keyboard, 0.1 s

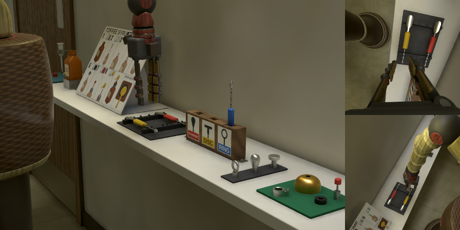R -78 363 1608, 3 100 1, 73 -3 68, 38. Camera 482, 0 25 97, 100 1 0

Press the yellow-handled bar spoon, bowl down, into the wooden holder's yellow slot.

> a5 f6 w11 i2 e2 j2
